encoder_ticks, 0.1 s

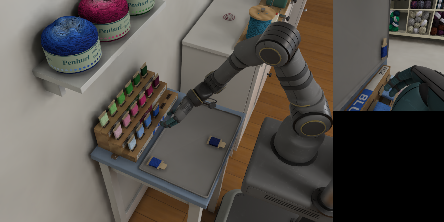R joints -16 27 -28 129 -72 -58 -26, 491 53 72, 74 3 -67, -2 100 2, 42, tips 12 12 105, 18 67 105, 3 67 105. Torso joints 541. Base. Camera 184 726 922, 28 -61 -74, -91 -42 0
1863,2358,1725,3514,1225,1387,1756,42,12,12,105,18,67,105,3,67,105,541,0,0,2048

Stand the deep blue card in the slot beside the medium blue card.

1815,2329,1732,3472,1080,1464,1999,42,12,12,105,18,66,105,3,67,105,541,0,0,2048
